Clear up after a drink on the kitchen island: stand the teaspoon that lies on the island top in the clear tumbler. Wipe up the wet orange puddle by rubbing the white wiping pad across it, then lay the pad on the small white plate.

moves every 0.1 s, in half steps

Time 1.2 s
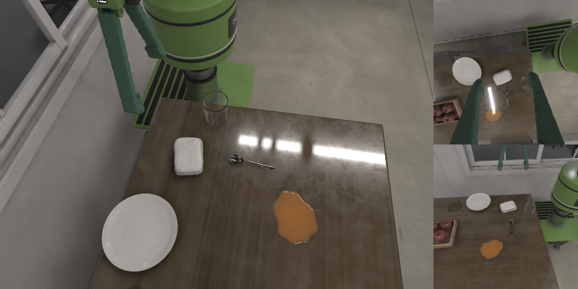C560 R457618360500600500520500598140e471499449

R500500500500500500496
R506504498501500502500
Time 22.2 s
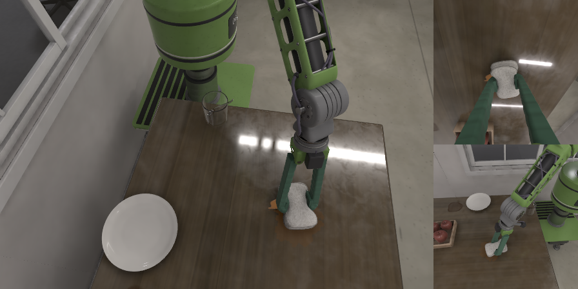C560 R543685309503596471600499506052e514550405

R421506498
R438506499
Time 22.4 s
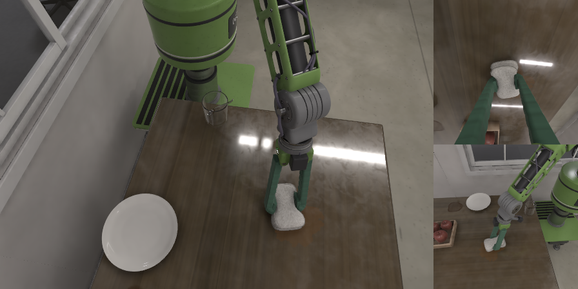C560 R536685309503596472600499506052e510548405

R457506501
R477506501
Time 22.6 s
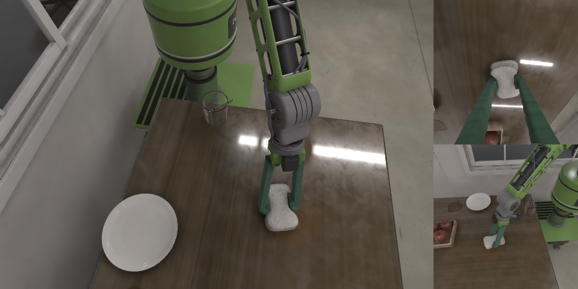C560 R533685308503596472600499506052e507547404

hold
hold
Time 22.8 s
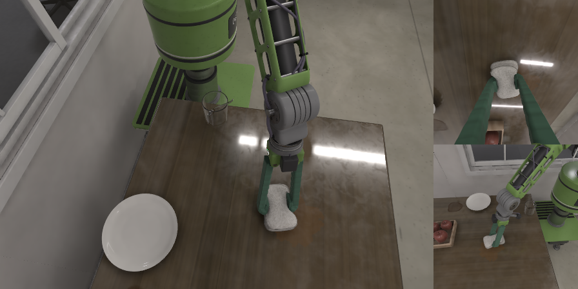C560 R532685308503596472600499506052e507547404

R495506503
R495504503
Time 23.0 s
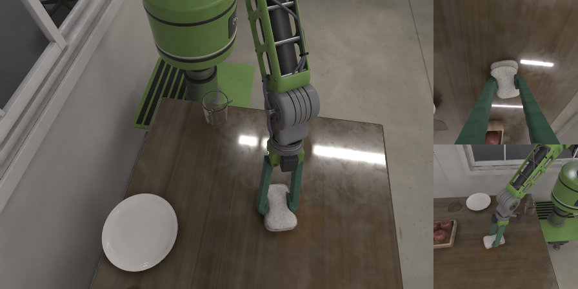C560 R532685308502596472600499506052e507547404

R495496503
R494486502
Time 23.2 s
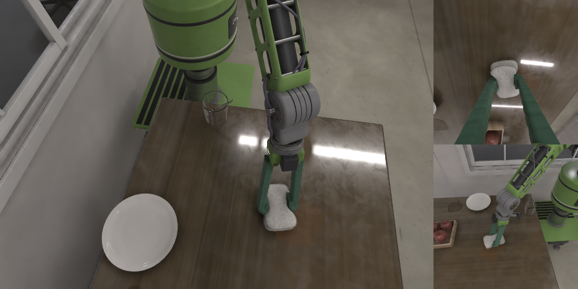C560 R532685309502596472600500506052e507547404

R491466501
R484450499
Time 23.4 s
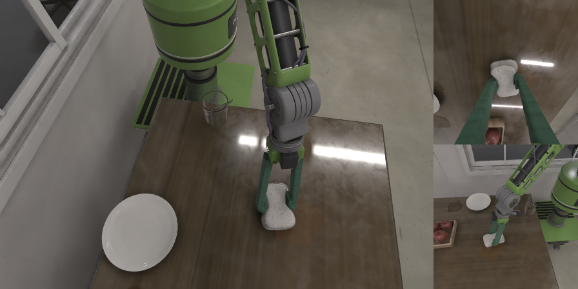C560 R531680308502596472600500506052e506545405

R468448496
R447460493
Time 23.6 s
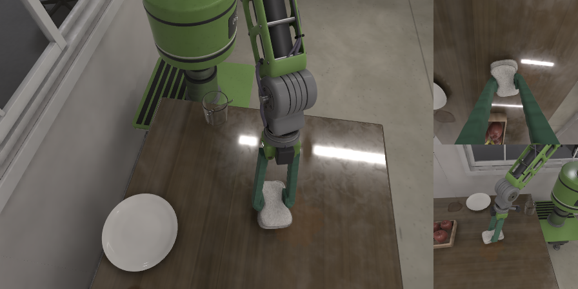C560 R527675308502596472600500506051e504541407

R423476487
R407488484
